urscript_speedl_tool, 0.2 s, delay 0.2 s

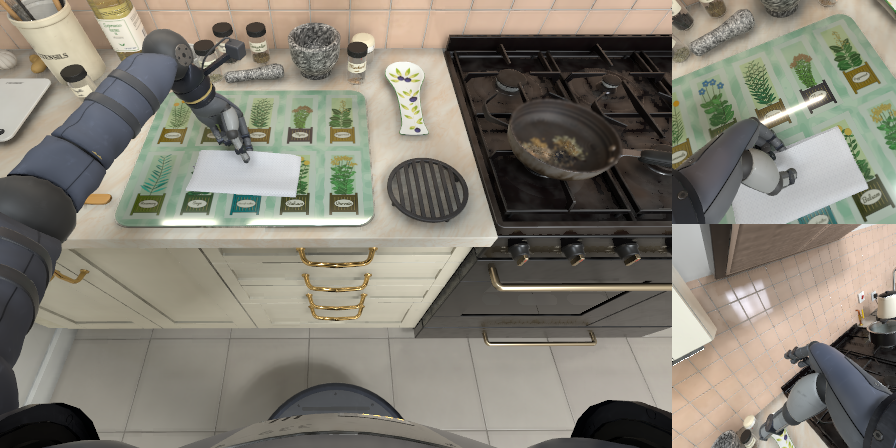R 255 101 472, -45 44 78, 81 -17 56, 96, tips 15 -12 123, 21 106 124, 4 106 125, -13 107 122, -28 104 102. L -185 518 496, 34 77 -54, -1 -57 -82, 11, tips 15 -28 125, 15 -65 126, 7 -43 75, -10 -41 66, -22 -39 60. Camera 547, 0 85 53, 100 0 0

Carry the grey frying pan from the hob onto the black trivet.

speedl(in_tool([0.000, 0.000, 0.000, 0.00, 0.00, 0.00]), a=5) # right
rq_move(0) # right
set_thumb([0.000, 0.000, 0.000]) # right
set_index([0.000, 0.000, 0.000]) # right
set_middle([0.000, 0.000, 0.000]) # right
set_ring([0.000, 0.000, 0.000]) # right
set_little([0.000, 0.000, 0.000]) # right
speedl(in_tool([0.027, 0.037, -0.084, 0.02, 0.00, 0.01]), a=5) # left
rq_move(207) # left
set_thumb([0.000, 0.014, 0.000]) # left
set_index([0.002, -0.007, -0.006]) # left
set_middle([0.000, 0.000, 0.000]) # left
set_ring([0.000, 0.000, 0.000]) # left
set_little([0.000, 0.000, 0.000]) # left
